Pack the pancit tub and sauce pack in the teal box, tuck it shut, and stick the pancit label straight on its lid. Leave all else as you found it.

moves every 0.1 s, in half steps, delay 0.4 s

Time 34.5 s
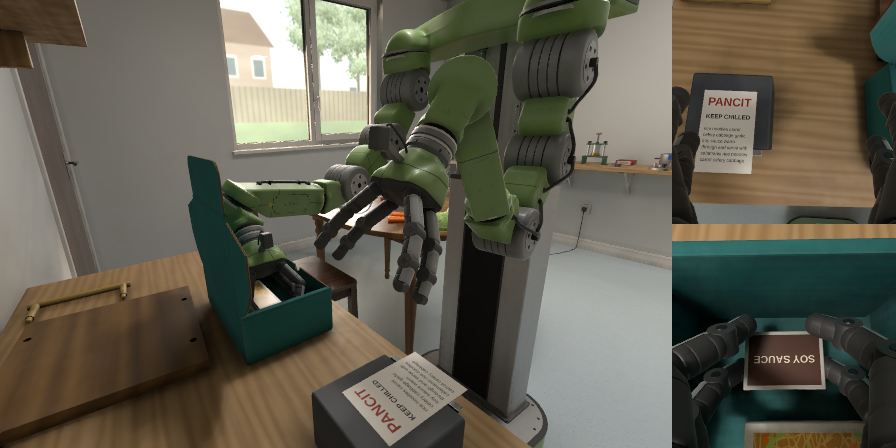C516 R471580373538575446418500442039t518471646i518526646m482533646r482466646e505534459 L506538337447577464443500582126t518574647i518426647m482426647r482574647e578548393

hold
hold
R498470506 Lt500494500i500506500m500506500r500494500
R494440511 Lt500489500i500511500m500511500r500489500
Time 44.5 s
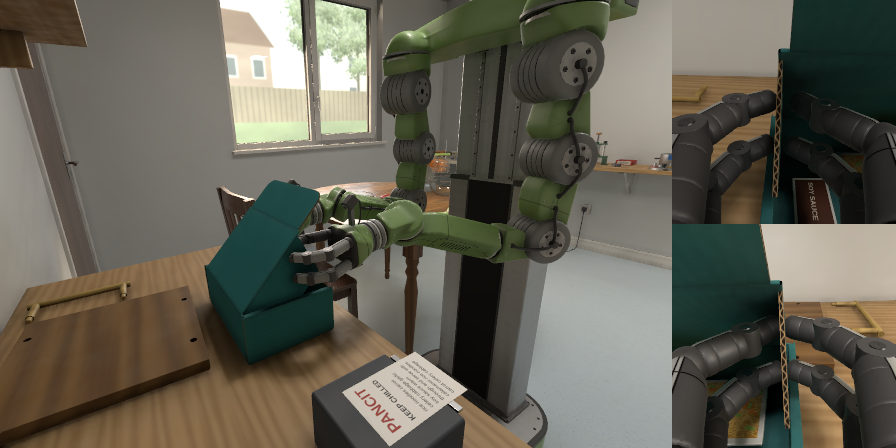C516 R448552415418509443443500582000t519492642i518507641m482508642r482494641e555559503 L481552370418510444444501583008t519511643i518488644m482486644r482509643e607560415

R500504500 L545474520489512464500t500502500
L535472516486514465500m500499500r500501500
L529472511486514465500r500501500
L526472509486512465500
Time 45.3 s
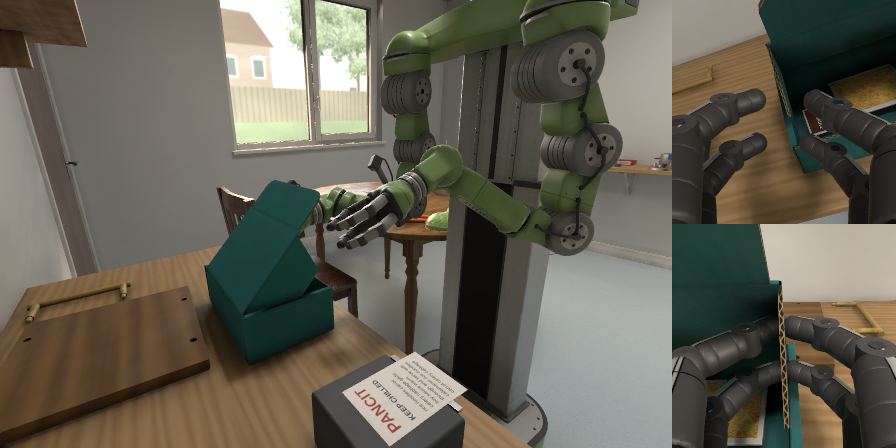C516 R448552415418509443443500582000t519492642i518507642m482508642r482493641e555559503 L501543382420539454464530588026t519521646i518479646m482479646r482520646e619556415

L499464519489516467500t499500500i500501500m500501500r500499500
Rm501490496 L493462520489518467500t500495499i500507498m500507498r500493498
L489460522489520467500t500499500i500501500m500501500r500499500
L485458524491520468500t500497499i500505499m500505499r500495498
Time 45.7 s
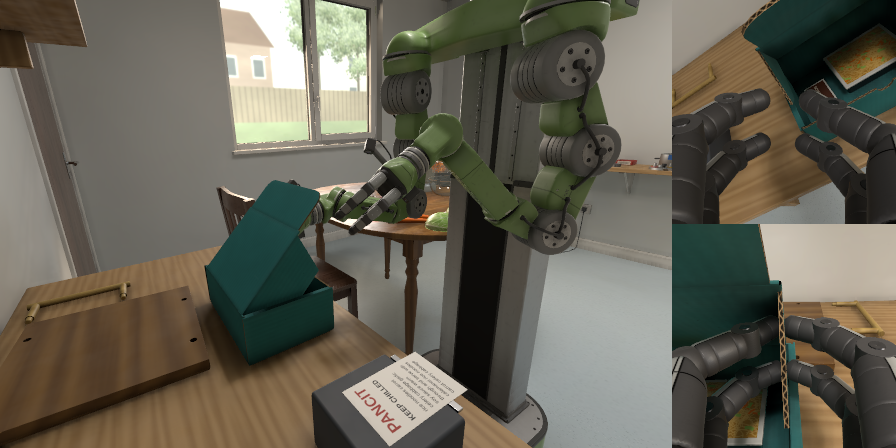C516 R448552415418509443443500582000t518492642i518507642m482508642r482493641e555559503 L504537385427553458483546587019t519517646i518483646m482483646r482516646e609555415

L483458523490520470500t500491497i500513495m500513495r500487495
L481458523490520470500t500499500i500501500m500501500r500498500
Re500502500 L481458523489522467500t500495499i500507498m500507498r500493498e454422506
Re500504500 L478462523491522468500t500505502i500492503m500494503r500508503e469414505
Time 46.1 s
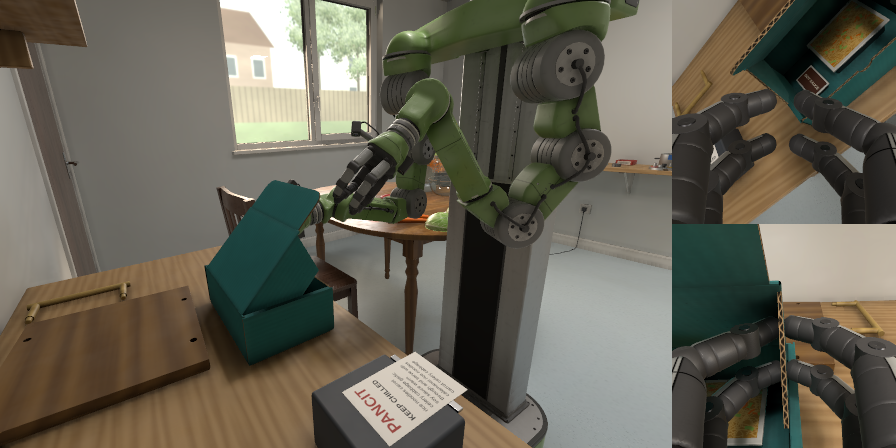C516 R448552415418509443443500582000t518492642i518506641m482507643r482493641e555559503 L502529390435566463506554584012t518514646i518487646m482487645r482512646e591551414

Re500504500 L472470521491524471500e475418504
Re498504499 L463480520492526474500m500494502r500507502e469430502
Re498504499 L459490519493526475500i500497501e463440503
Rr500511495 L453498517495528476500
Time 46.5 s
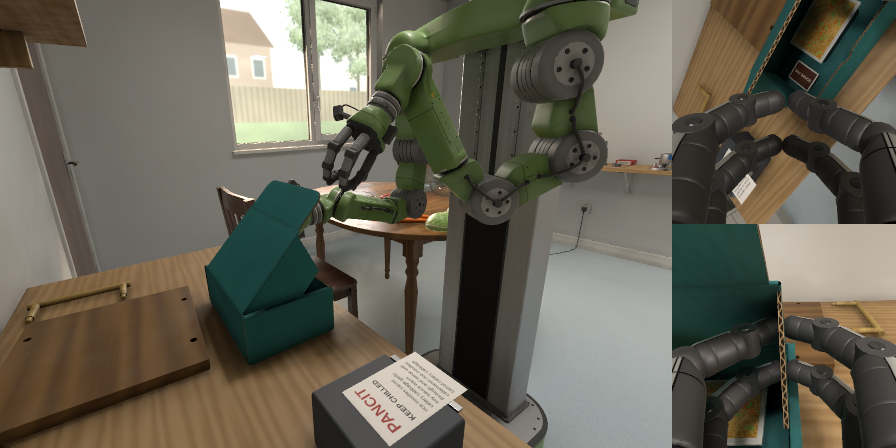C516 R448552415418509443443501582000t518492642i518506641m482507643r482493641e555559503 L498521395446577466531555577000t518509645i518493644m482492644r482506644e577537415

L447504518497528478500
L444506516498528476500
L447506515497528478500
L468502509498518486500
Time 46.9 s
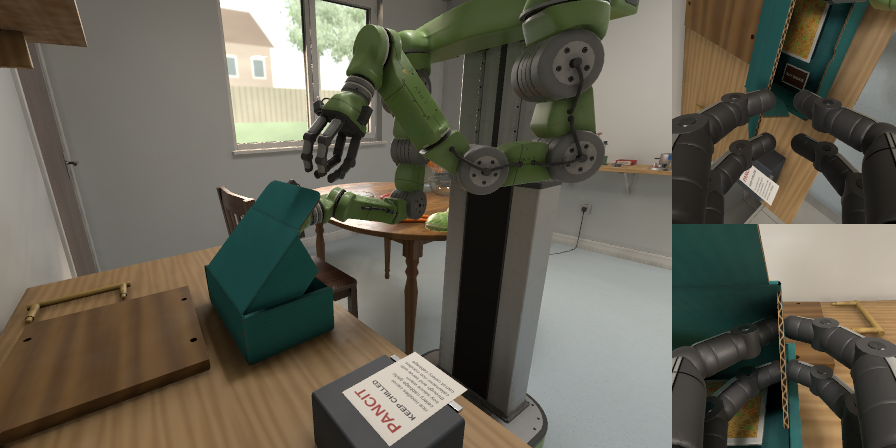C516 R448552415418509443443500582000t518492642i518506641m482507643r482493641e555559503 L491518399455584470552551568012t518514646i518486646m482487646r482514646e571522416

L490500503500508497500
hold
hold
L503500500
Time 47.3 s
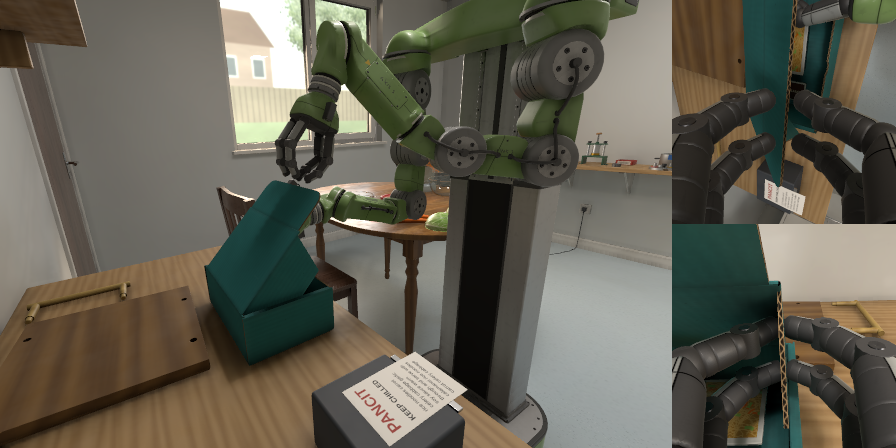C516 R448552415418509443443501582000t518491642i518506641m482507643r482493641e555560503 L479519402467591477575541553012t518514646i518486646m482486647r482514646e559512416

hold
L502502501
hold
L501502498
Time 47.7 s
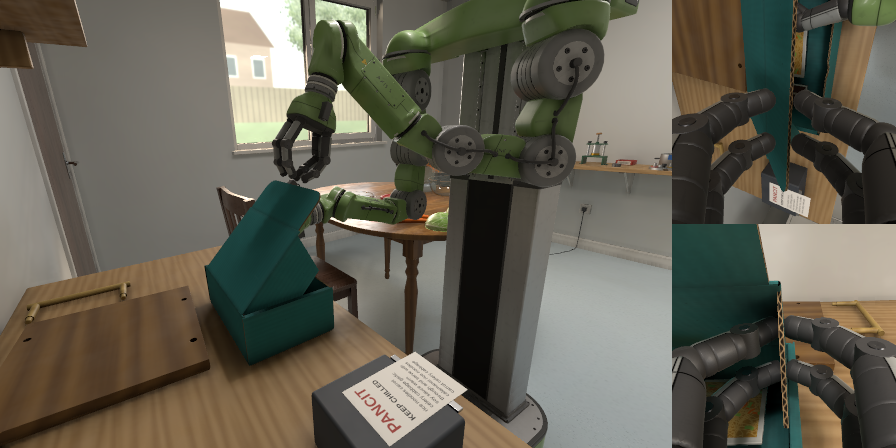C516 R448552415418509443443500582000t518491642i518506641m482507643r482493642e555560503 L478519402466591477576541551012t518514646i518486646m482486647r482514646e558512416

Rr500512494
hold
hold
Rt500502500i500495498m500495498r500506498 L501512496
Rt500500501i500499500m500499500r500501500 L502526491e506516495
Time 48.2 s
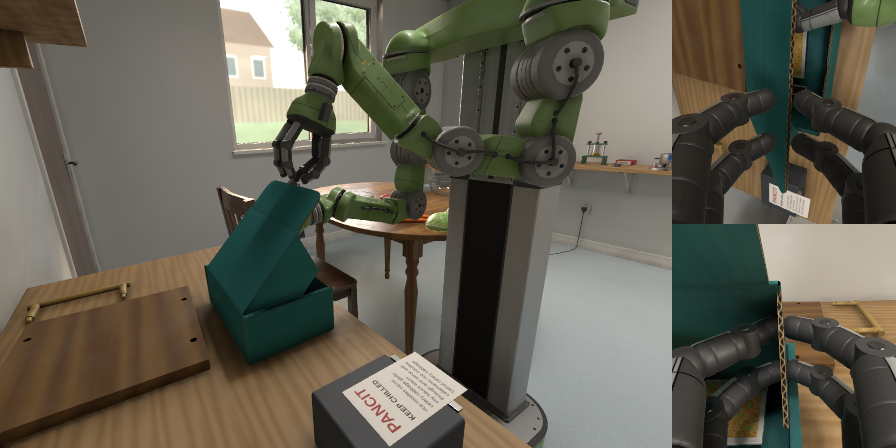C516 R448552415418509443443501582000t518491642i518506641m482507643r482493642e555560503 L478520403466591477576541551012t518514646i518486646m482486647r482514646e558512416

Rt500500499i500500499m500500499r500501500 L502532491e512516497
R506504502503502500500t500500499i500499499m500499499r500501499 L502528497e513510499
R531504518507508490500i500500499m500500499r500500499 L503518500
R561502535511516478500t500499500i500501500m500501500r500499500
R577498547515520473500t500492501i500508501m500509501r500492501
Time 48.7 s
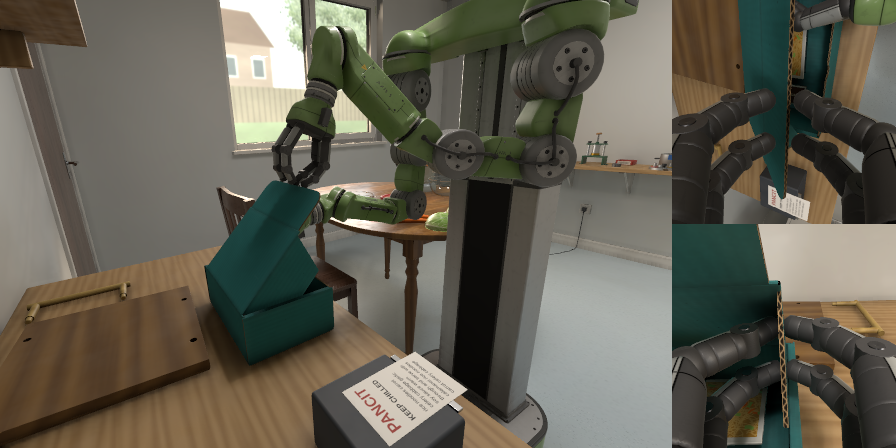C516 R448552415418509443443501582000t518491643i518507642m482508643r482492642e555560503 L478522402466591477576541551012t518514646i518486646m482486647r482514646e559514415

R578498550515522473500t500493502i500509503m500509502r500493502e511492523 L506498502e506492499
R560498547516520472500t500488503i500513503m500513502r500487503e500494520
R532496544514516471500t500484503i500516503m500515502r500484503 L504502501
R478492536515508469500t500481502i500519502m500518502r500480503 L502502501
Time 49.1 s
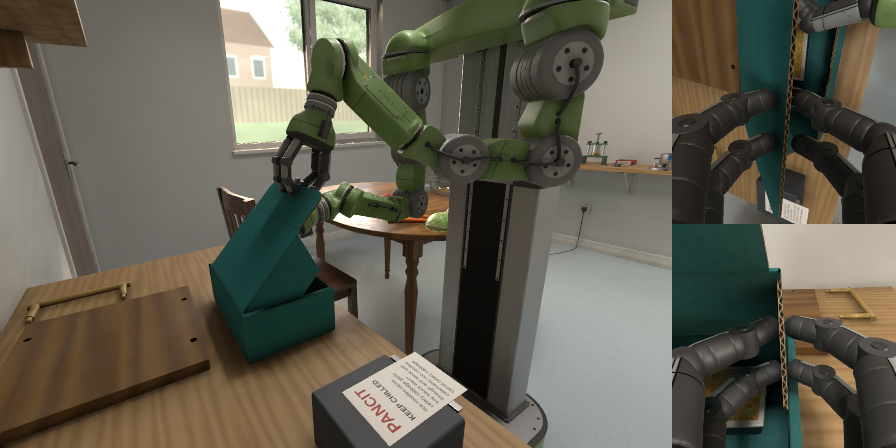C516 R454553419416518448448501585002t518490642i518508642m482509643r482491642e558559506 L478527401466591477576541551012t518514646i518486646m482486647r482514646e561516415

R430492531517500467500t501480501i500520501m500520501r500479501
R403486528516494465500t501483501i500519501m500519501r500481501 L502502501m500502499
R397484526515492466500t500490500r500487500 L504502501
R399480515511490468500t500495500 Lm500502500
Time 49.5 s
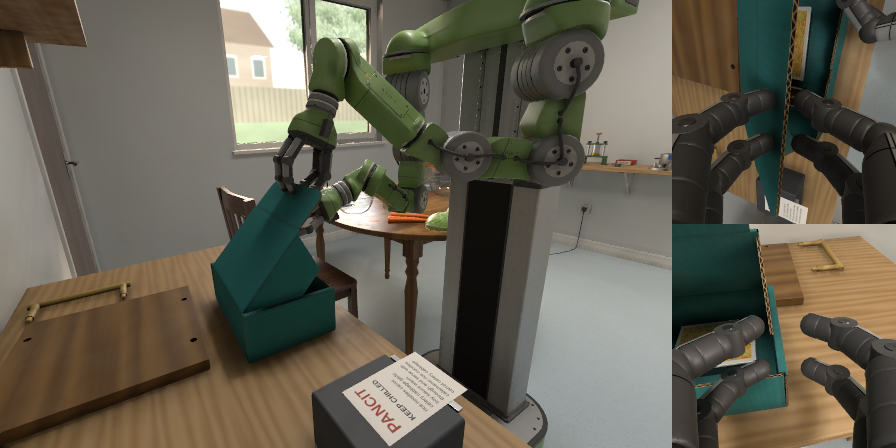C516 R466553430416539463460501592030t518476646i518522645m482523645r482478645e560557511 L479526401466591477575541551012t518514646i518486646m482485647r482514646e562515415

R406478500509488472500i500503500 L506502502
R415474474503482475500
R424472451497478478500 L506502502
R433472436493474480500 L506502502
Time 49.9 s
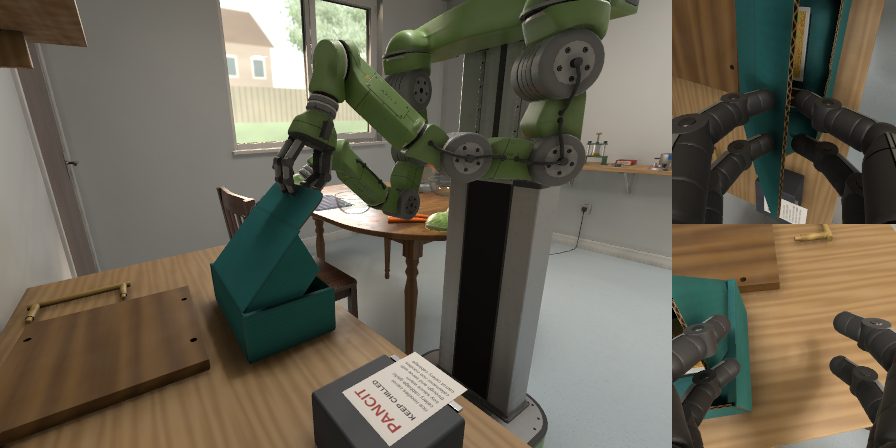C516 R448552435429562467458500591075t519454647i518545647m482545647r482455647e545557494 L479527402466591477575541551012t518514646i518486646m482486646r482514646e562515415

R443474426490474480500 L506504502
R464484421489474482500 L506502502
R487494416487474483500 L508504503
R516508410489474484500 L514514508
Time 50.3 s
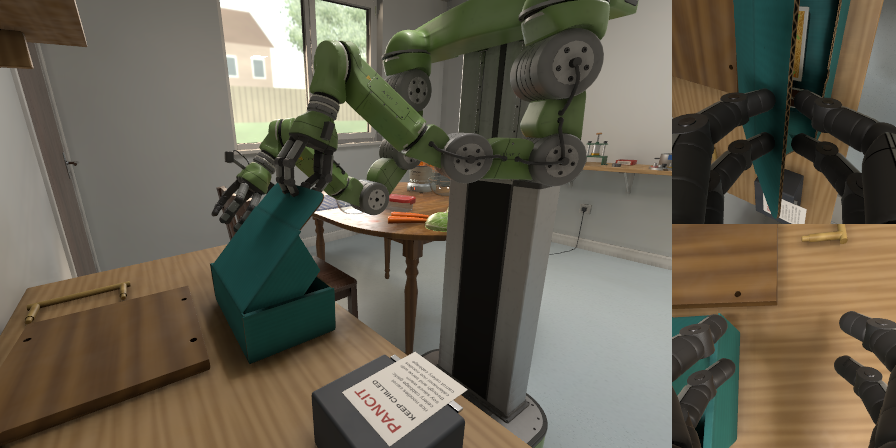C516 R430548431446574461447506585079t519453647i518547647m482547647r482453647e519547483 L479528402466591477575541551012t518514646i518486646m482486647r482514646e563516415

R539518410489476484500 L524528515m500502499
R552526409489478484500 L535544521499500502500
R555524409489476484500 L539558524496500505500
R555526409489476484500 L539570524493500510500
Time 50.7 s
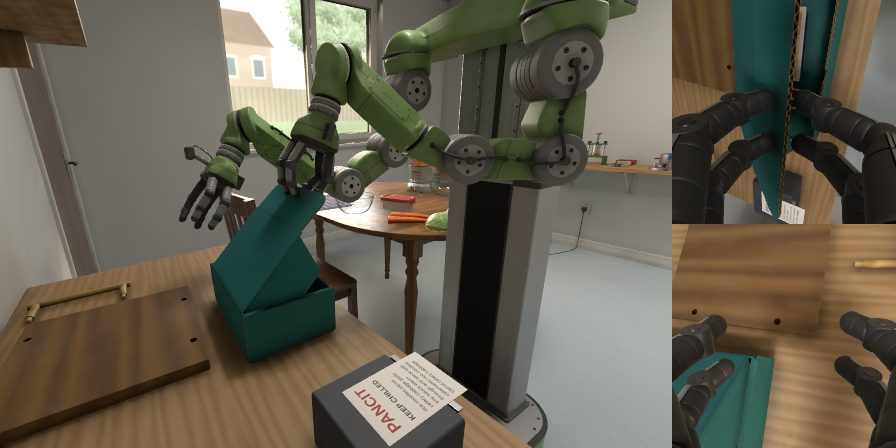C516 R421544415465577447434520572079t519453647i518547647m482547647r482453647e503536476 L480528402466591477575541551012t518514646i518486646m482486647r482514646e564516415

R552526409489476484500e497492483 L533574522492500514500e561574505
R552528409490478483500 L530576520491500516500
R551526414492478484500 L525576516489500514500
R545522432493482490500 L519572511488500516500
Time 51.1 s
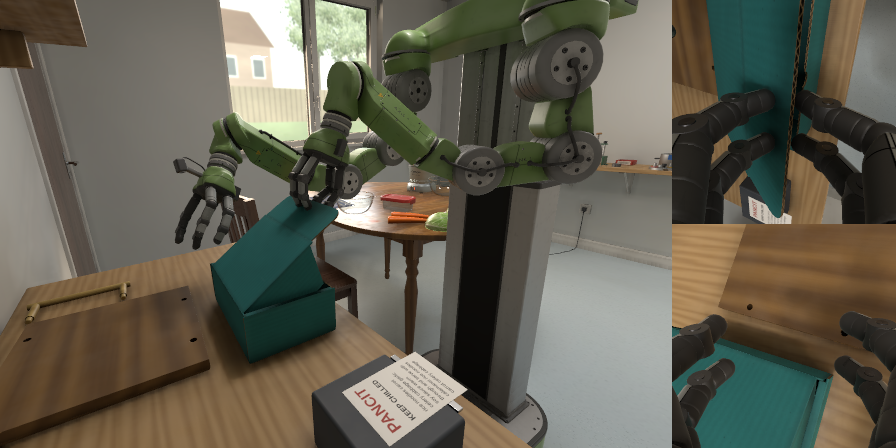C516 R431549396485576437426533558079t519453647i518547647m482547647r482453647e501533470 L486537406465590476575543551013t518514646i518486646m482486647r482514646e572523417

R536522457493488492500 L512570507488500516500
R529518484496494495500 L508568506489500519500m500502500
R522516504 L506566505489500519500m500502500
R512510507 L500558500486500522500
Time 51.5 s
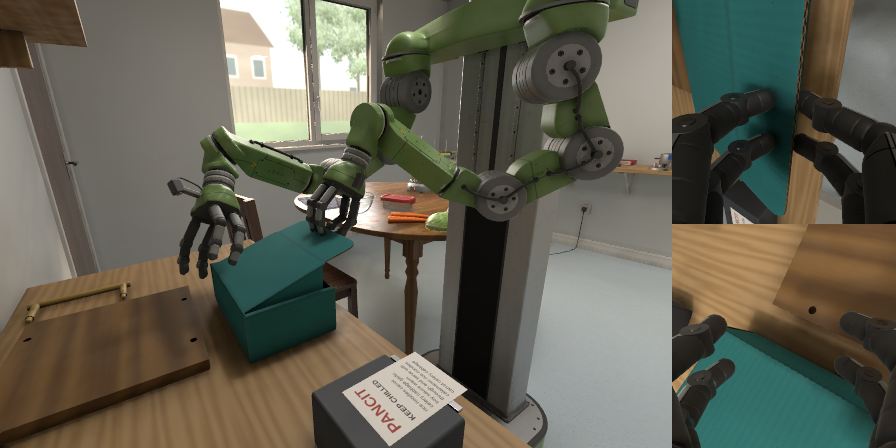C516 R442554377505573432422545543079t519453647i518547647m482547647r482453647e500530462 L491553410455584470570554547013t518514646i518486646m482486646r482514646e585538418

R505504504 L494552495483500527500t500498500
L489554492481500529500t500497499i500502500m500504499r500496499
L486552489484500525500t500491497i500510497m500511496r500489496
L484530488489500514500t500491496i500514495m500513495r500488495
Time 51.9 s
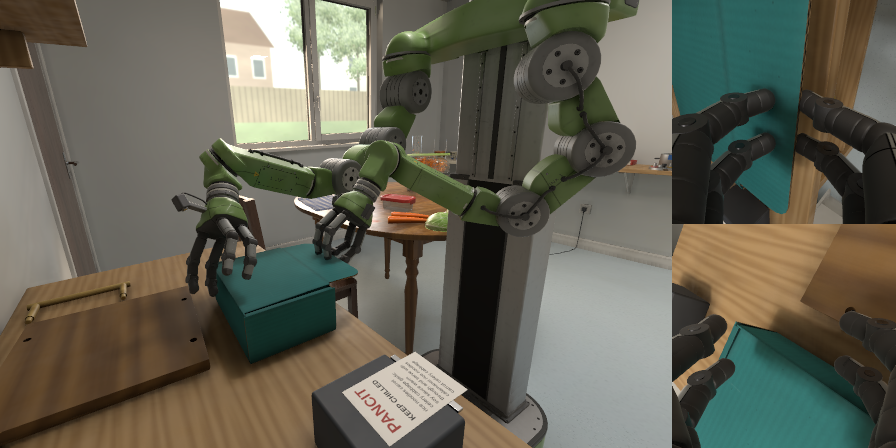C516 R448559371511571430421549537079t519453647i518547647m482547647r482453647e501530461 L493567411445575463562566542014t518515647i518485646m482486647r482515647e597546416

L486506489t500494498i500512496m500507498r500492497
L489482492499500502500t500504502i500499502m500493503r500506503
L490462493498500503500t500506502i500494503r500507503
R503500502500500500500 L490448493496500505500t500505502r500506502
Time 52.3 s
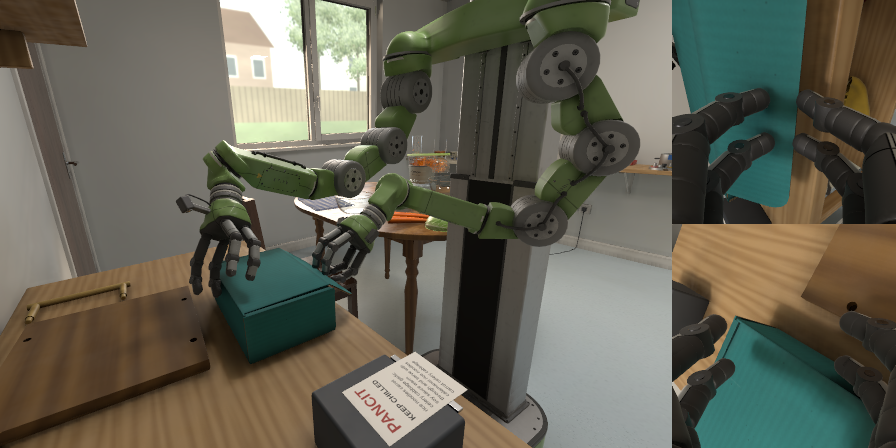C516 R449559372511571430421549537079t519453647i518547647m482547647r482453647e502531461 L491575410432557454547582532016t518514647i518482647m482488646r482513646e605551414

Rm500497500 L490446493496500505500i500498501r500502501
L487446491498498506500r500498500
L486448489497498508500r500496499
Rm500496500 L479452487494498508500t501498500r500495499
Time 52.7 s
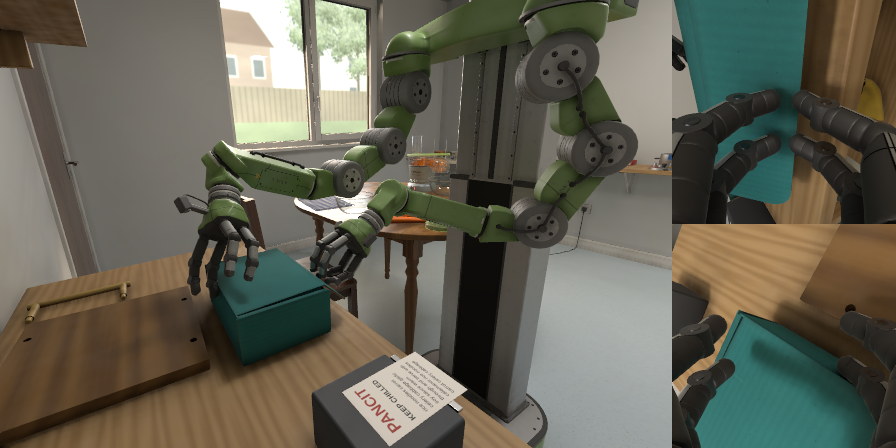C516 R448559372511571430421549537079t519453647i518547647m482550647r482453647e502531461 L488574408430554453545584530011t518515647i518488646m482489646r482514647e605551414

R506500502 L476458485493498510500t501500499i500498499m500498500r500496498
Rm500496500 L473474483
L474494481502500501500m500498500r500497498
Rm500495500 L473506480508500489500t500501500i500499500
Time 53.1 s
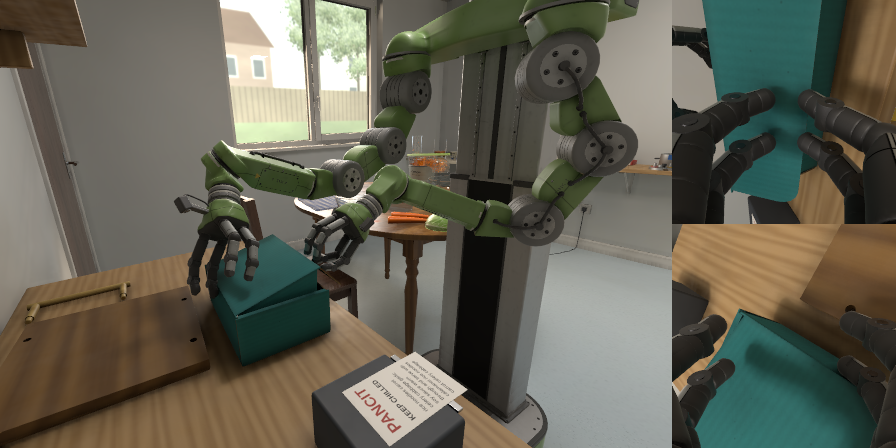C516 R448559372512570430421549536079t519453647i518547647m482549647r482453647e501531461 L486563407428550452542587528015t518517648i518486647m482486647r482519648e603550414

L473510480515500479500r500496498
L481508486511500481500r500498499
Li500498502r500501501
Rm500495500 Li500497502m500498501
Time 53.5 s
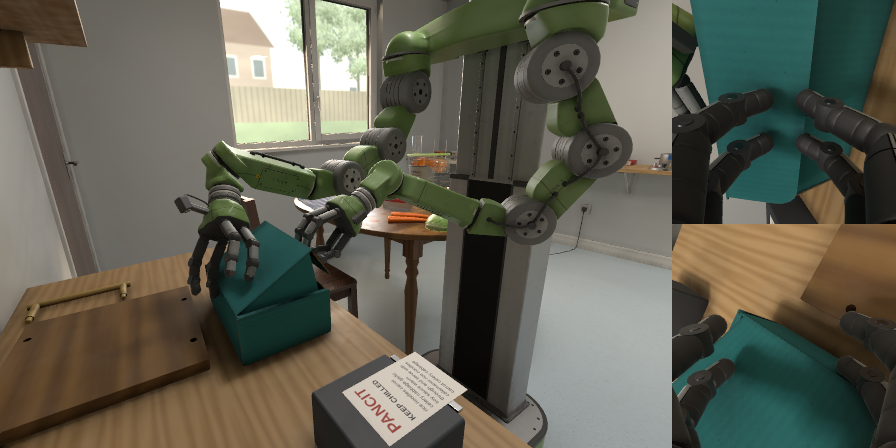C516 R448559372511570430421549536079t519453647i518547647m482549646r482453647e502531461 L481558403426546451539589526016t519516646i518484646m482485647r482518647e599549415

hold
R504500501499502502500 L501498498501498498500i500496502m500498501
R508500503493502510500 L498498499506498492500
R511500506487502521500 L498500499512498484500i500495502m500498500
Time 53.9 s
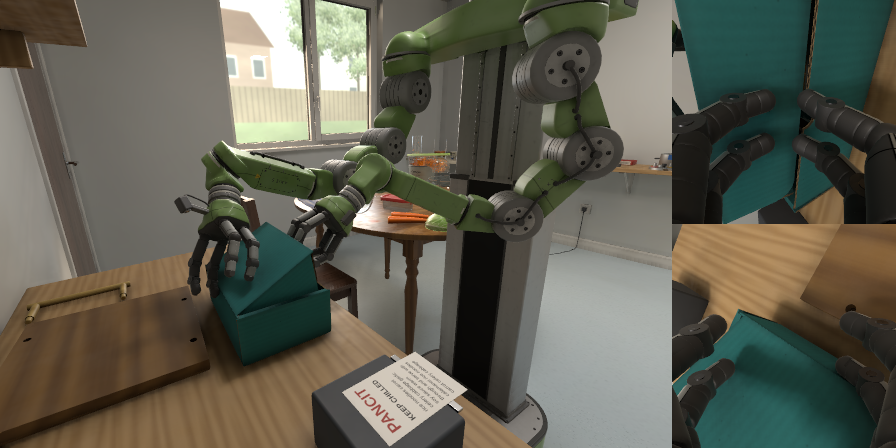C516 R448559372512570430421549536079t519453647i518547647m482548646r482453647e502531461 L478560401432557454548582531014t519516646i518486645m482485646r482515646e593548416

R512502507483502527500 L500504500513500482500m500498500
R514502508480502527500 L503508500511500486500i500495502
R514502508480500527500 L504512501507498488500i500495502
R512504507483500527500 L506510502504498491500i500495502
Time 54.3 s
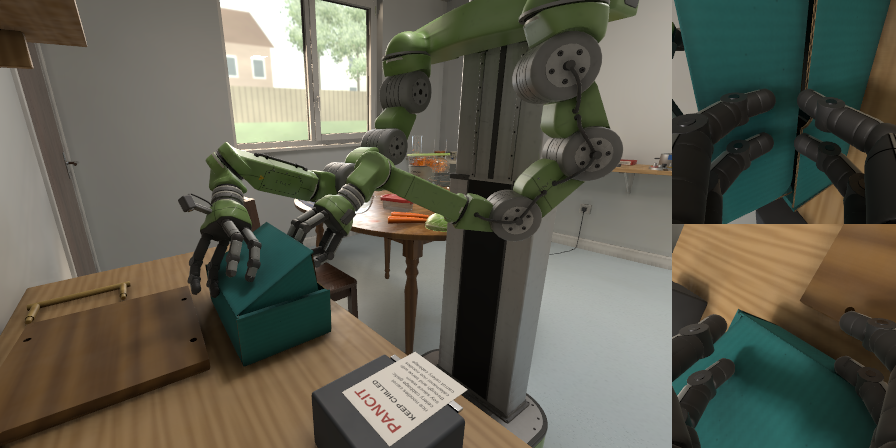C516 R449559372509569429419547535079t519453647i518547647m482547646r482453647e503533462 L478560401433559455549581533015t519516646i518486646m482485647r482516647e592547416

R511508508484500525500 L504510501
R512510507484500525500m500499500 L506506502504500495500t500503501i500490502m500495501r500503500
R512514507484500528500m500501500 L517492510508500489500t500504500i500488501m500494501r500504500
R514516508483500530500m500503500r500499500 L529476514514498481500i500488501m500493501
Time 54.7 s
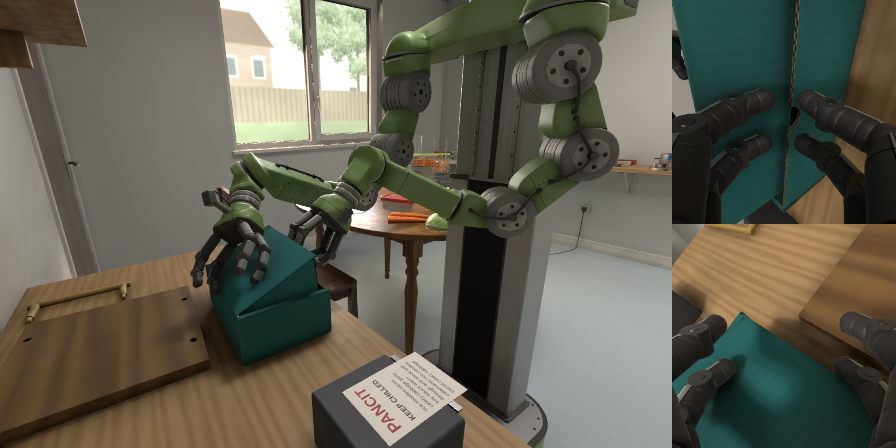C516 R450559373495558419411534529079t519453647i518547647m482546646r482453647e511542468 L479563402440569459557572538015t519516646i518486647m482484646r482516647e588545417

R512514507483500530500 L536464494517498477500i500491500m500497500
R511508506485500527500t500503500i500498500m500497500r500503500 L537458467517500477500i500501499m500501499
R505488504496500509500t500508500i500492500m500490500r500509500 L533448438515500479500i500505499
R502466501508500493500t500512500i500488500m500488500r500512500 L533444418514500478500
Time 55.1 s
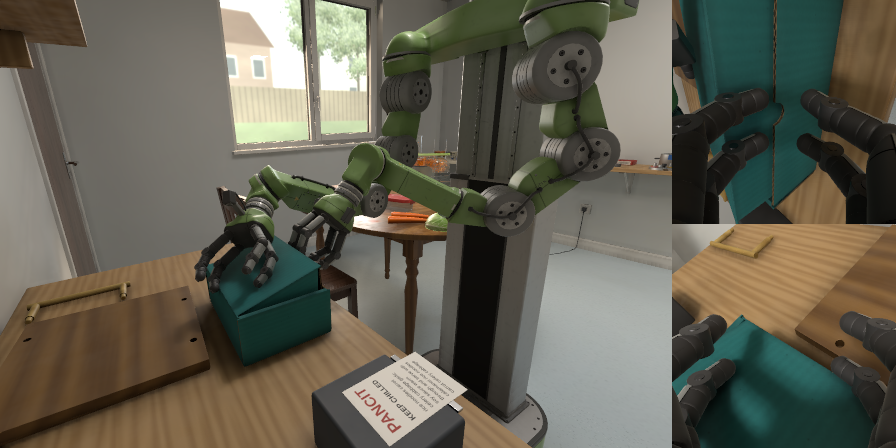C516 R452559374485545412406521527079t519452647i518547647m482545646r482453646e519548474 L482563404444574463562567541025t519519647i518478648m482480647r482519647e588545417

R502454504513502482500t500511500i500488500m500488500r500512500 L533446408511500481500i500504500m500501500
R507460510514506478500t500512500i500488500m500488500r500512500 L533452405509498484500
R513470519516512475500t500512500i500488500m500488500r500512500 L534462403504498491500i500501500e483478470
R518478523517514473500t500512500i500487500m500488500r500512500 L538474401e493492470
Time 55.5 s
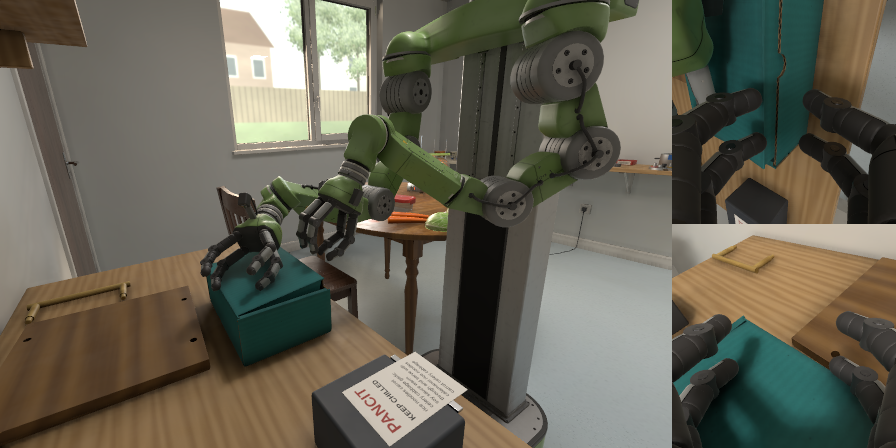C516 R453558374480537409404512526069t519458647i518543647m482540646r482458646e525552478 L489555395456585471571552548027t519520646i518477647m482479646r482520647e585539415

R521484525517516473500t500513500i500487500m500488500r500512500e498484496 L539486400499500502500e506504472
R520488527517516473500t500513500i500487500m500488500r500512500 L541494401496500505500
R518490526517516473500t500508500i500488500m500489500r500512500 L548504408493500510500
R518488526517516473500t500506500i500494500m500495500r500505500 L556510414488500516500
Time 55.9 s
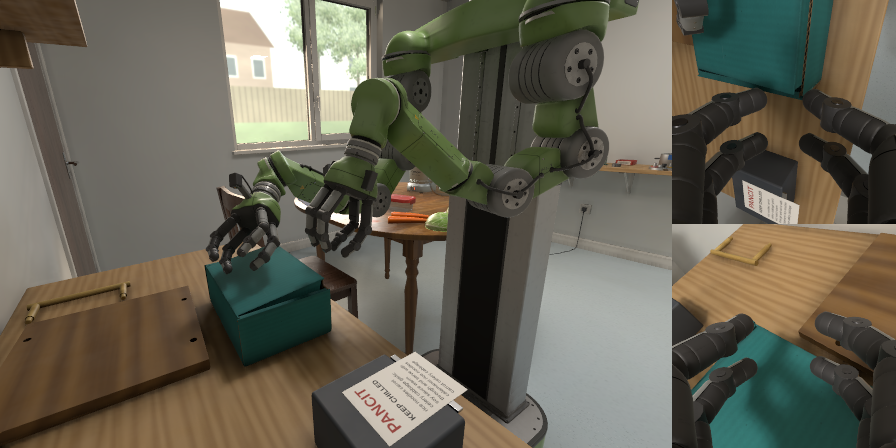C516 R454551377482550415409525533039t519474647i518528647m482526647r482473647e522548475 L496546375464590476575543551025t519520646i518480647m482480646r482520647e580532409

R520490527517516473500i500496500m500496500r500505500 L564520423485500521500
R521490525516516475500t500506498i500493497m500493498r500506498 L573528432482500524500
R520490527516516472500t500501500i500498500m500498500r500502500 L580534435479500529500
R521492528517516470500 L585538438477500531500
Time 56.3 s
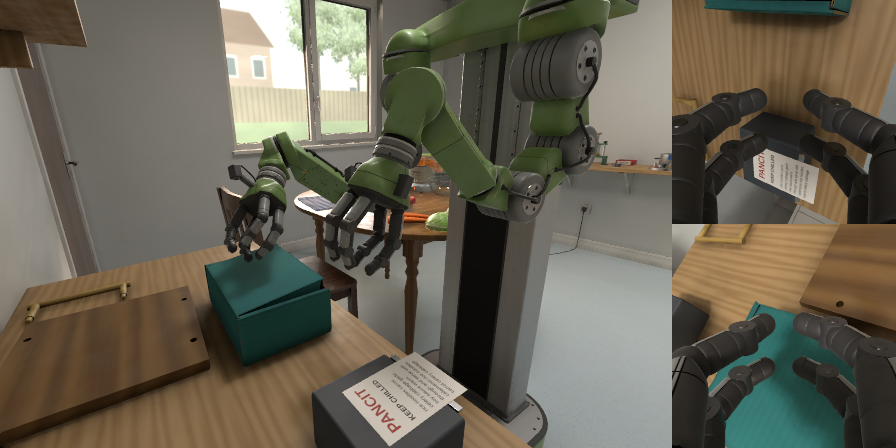C516 R458549383484563424420536547010t519487647i518513647m482513647r482486647e521545474 L505546355460588474573548549025t519520646i518480647m482480646r482520647e584534404

R520496527519516471500i500502501r500499501 L586540441476500532500
R519502524516516475500t500499500 L578538445477500531500
R516510519513512479500m500501500 L551524465486500519500
R516520512508508486500
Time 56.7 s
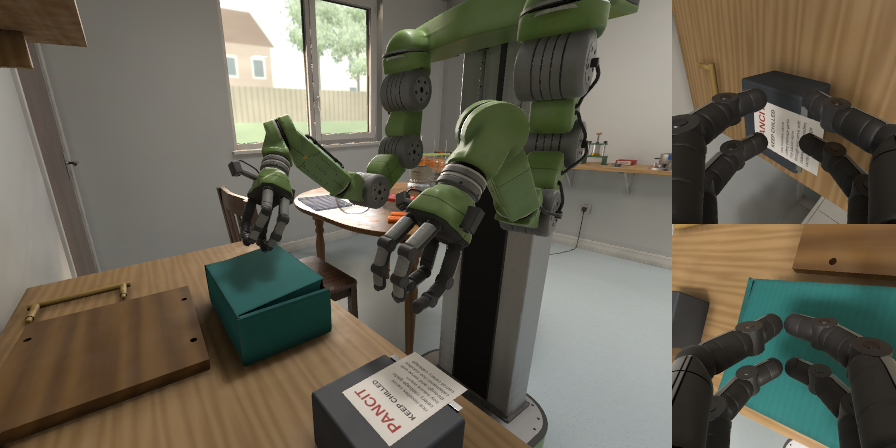C516 R462548388488573432432543559000t519492646i518508646m482508646r482491646e520542473 L518551342446577466564564543025t519520646i518480647m482480646r482520647e598544409

R514530505505504494500
R514540501502502497500
R513542499
R510540500 L502498501
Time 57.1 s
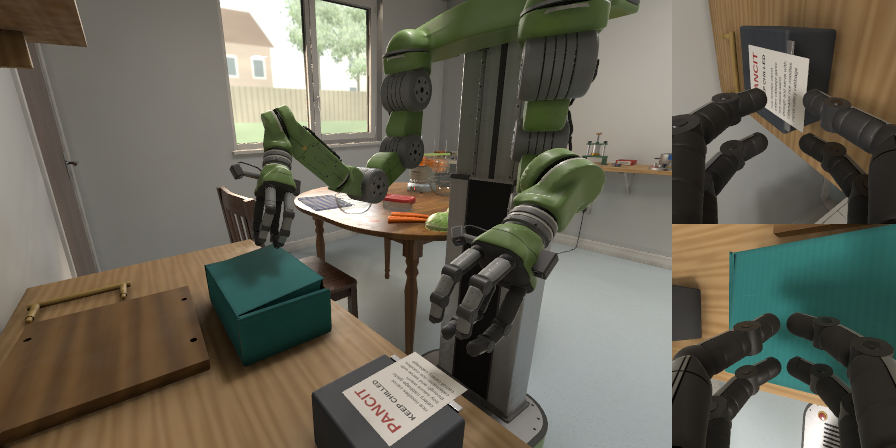C516 R466549393496582443448547571004t519490647i518510647m482510647r482490647e519538472 L533557331432559456549581533025t519520646i518480647m482480646r482520647e607549422

R504534501
R502526501
R492494501
R481466499m500502501
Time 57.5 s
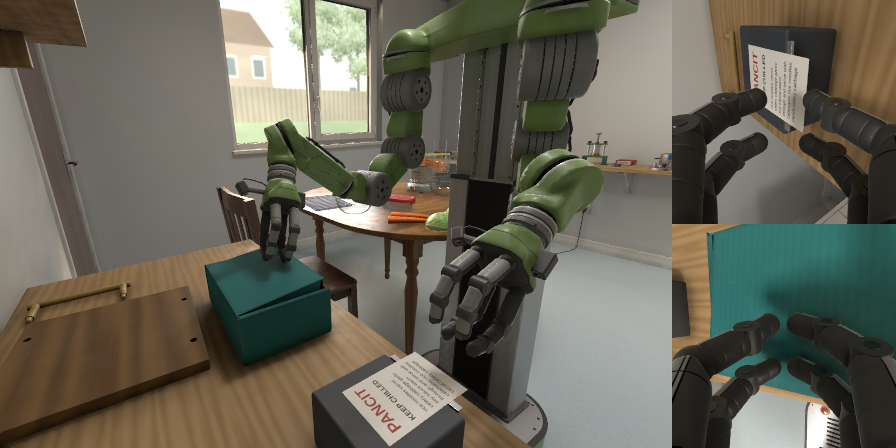C516 R468557393497583444451547573004t519490647i518510647m482509646r482490647e522540473 L533558331432559456549581533025t519520646i518480647m482480646r482520647e607549422

R473450500500500497500
R469448505500502493500
R464454511498506486500
R457458515497508480500
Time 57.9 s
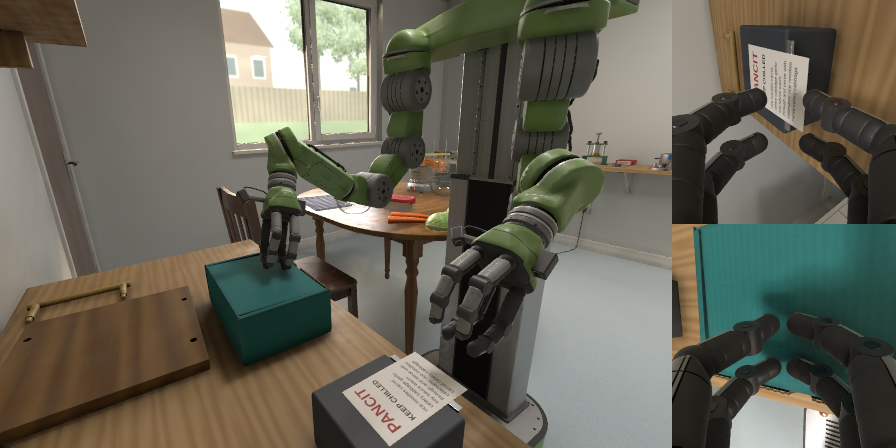C516 R467560393497583444450547573004t519490647i518510647m482509646r482490647e523542474 L533558331433559456550581533025t519520646i518480647m482480646r482520647e607549422

R450462520496510475500
R446464522497510470500e430472491 Le500498500
R445466524497510470500e434462496 Le498506499
R449468522497510473500e443448500
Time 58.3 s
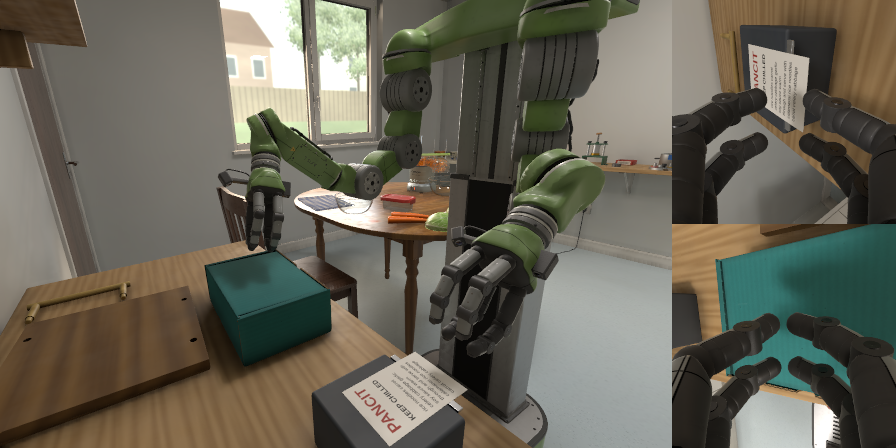C516 R460550394501583444456551574004t519490647i518510647m482510647r482490647e515535471 L533558331432559456550581533025t519520646i518480647m482480646r482520647e607549422

R469478515499508482500e469456505 Le498504499
hold
R503498502
hold
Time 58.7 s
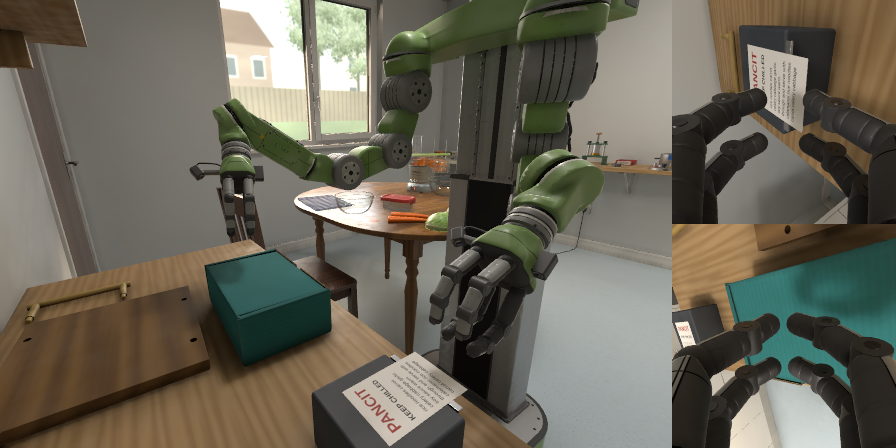C516 R449543398514580441473560575004t519490647i518510647m482510647r482490647e502527470 L533558331433559456549581533025t519520646i518480647m482480646r482520647e607550422

hold
hold
R502500501
R502500501 L500496503
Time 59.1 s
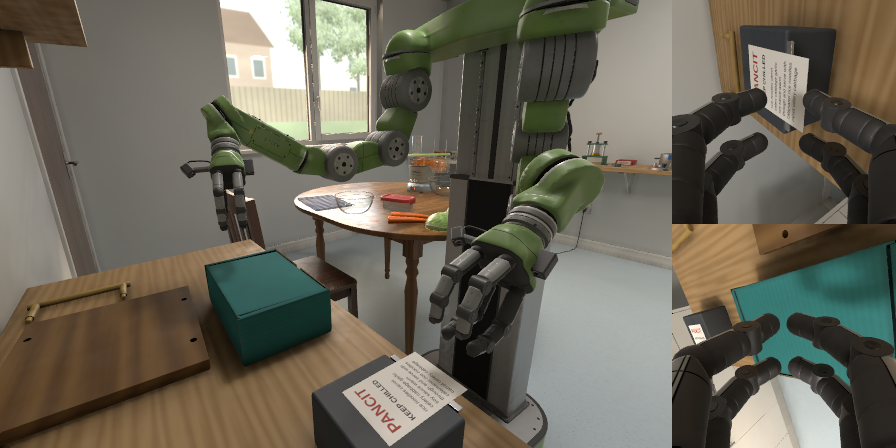C516 R447541400517579441478562576004t519490647i518510647m482510647r482490647e498522470 L533557331433559456549581533025t519520646i518480647m482480646r482520647e607550422

R502500501
L502498501
hold
hold
L498528499491500513500
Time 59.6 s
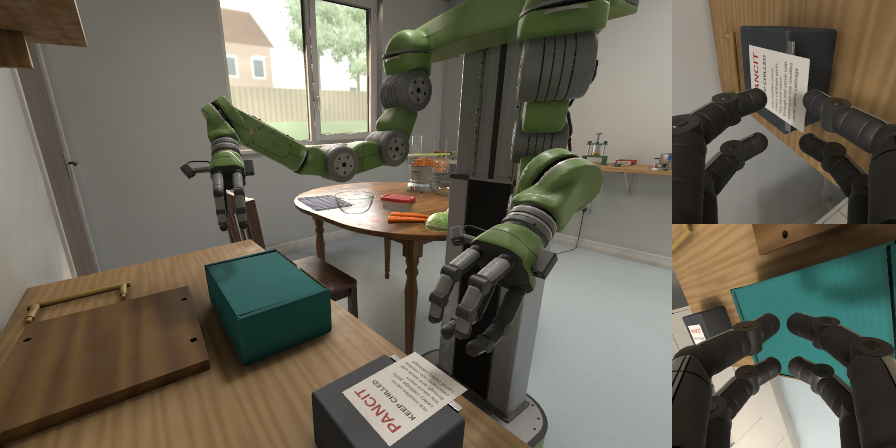C516 R447541399517579441478562576004t519490647i518510647m482510647r482490647e498522470 L533557331433559456550581533025t519520646i518480647m482480646r482520647e607550422

L497556498483500527500t500498500i500503500m500502500r500497500
L492560494480498530500i500504499m500503500r500496499
L487544488483498527500t500494498i500509497m500508497r500491497
L476526482485498521500t499500500i500501500m500501500r500499500
L473514480488498516500t500497499i500504499m500504499r500496499
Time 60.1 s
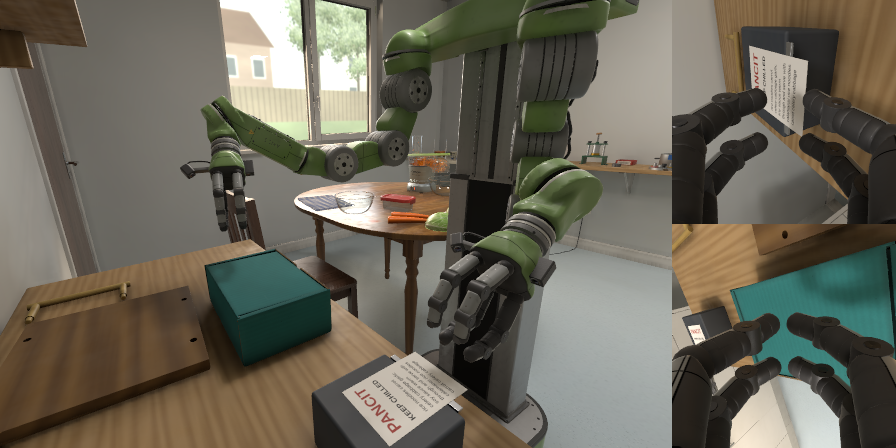C516 R446541399517579441478562576004t519490647i518510647m482510647r482490647e498522470 L532561330429554454545584529024t519520646i518480647m482480646r482520647e607551424

L481504486493500510500t500501501i500497501m500498501r500503501
Lt500499500i500502500m500502500r500498500
Lt500501501i500497501m500498501r500503501
Lt500499501i500501501m500500501r500499501
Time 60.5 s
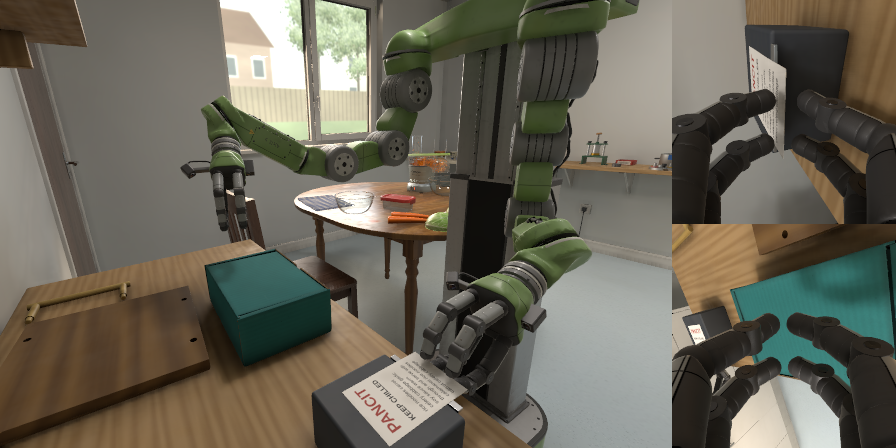C516 R447541399517579441478562576004t519490647i518510647m482510647r482490647e498522470 L528568327422535448529594519016t518517646i518486646m482485645r482515646e610554429

Lt500496501i500503501m500503501r500497501
Lt500495500i500504500r500496500
Lt500494500i500505500m500505500r500495500
Lt500494500i500505500m500506500r500495500
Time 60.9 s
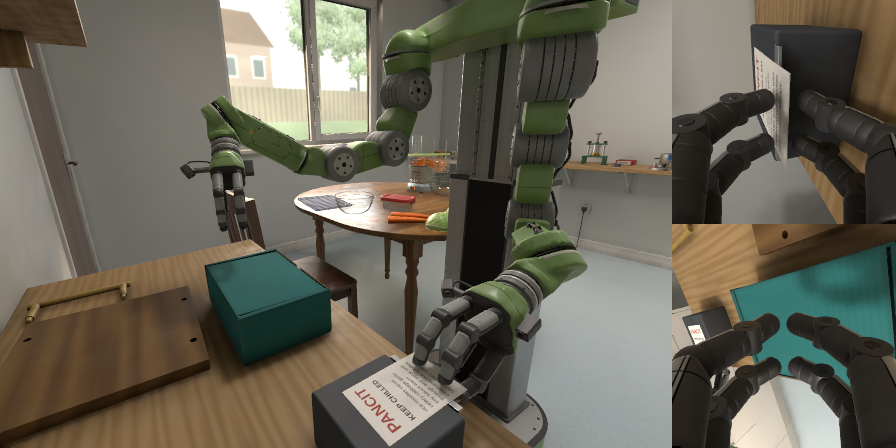C516 R447541399517579441478562576004t519490647i518510647m482510647r482490647e498522470 L526569326421531447526595517016t519517646i518485646m482485646r482515646e609555428

Lt500495500i500505500m500505500r500495500
Lt500495500i500506500m500506500r500494500
Lt500498499i500504498m500503498r500497498
Lt500495497i500508496m500508496r500493496
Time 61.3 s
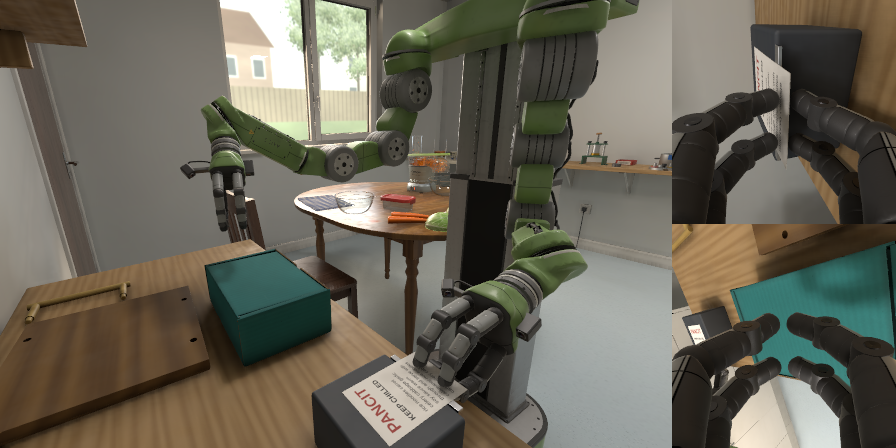C516 R446541399517579441478562576004t519490647i518510647m482510647r482490647e498522470 L526569326421532447526595517005t519510647i518489647m482489647r482511647e609555428

Lt500492495i500513493m500512493r500488493
Lt500492496m500513494r500488494
hold
Lm500512495
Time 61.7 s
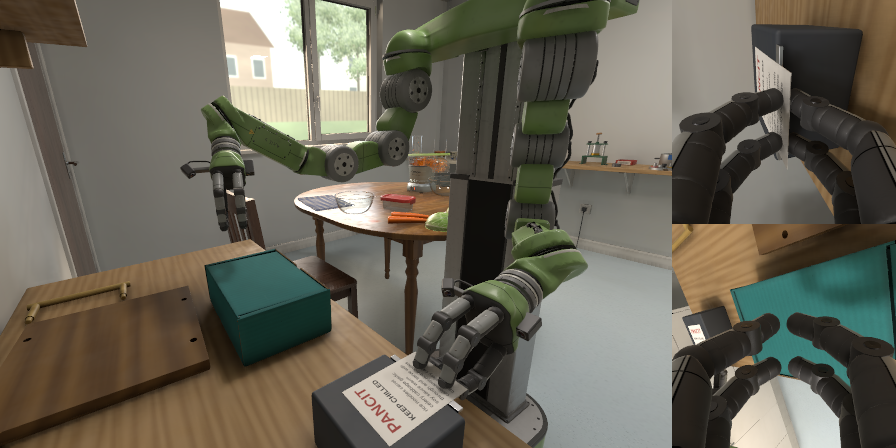C516 R447541399517579441478562576004t519490647i518510647m482510647r482490647e498522470 L526569326421531447526595517000t519507647i518492647m482492647r482507647e609555428

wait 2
L500482503
L499464502
L499452502
L497446500
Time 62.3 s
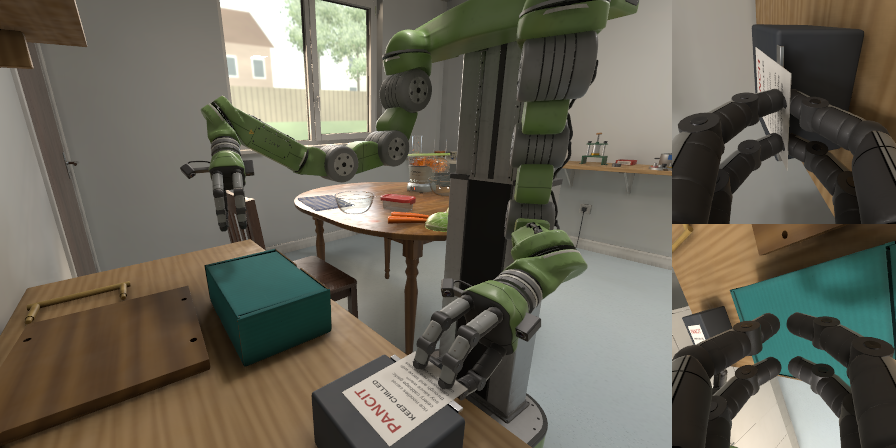C516 R446541399517579441478562576004t519490647i518510647m482510647r482490647e498522470 L526569326421531447526595517000t519506646i518493646m482493646r482506646e609555428

L494436498502500497500
L488430496506500492500
L479430505508500489500
L469442522508500489500
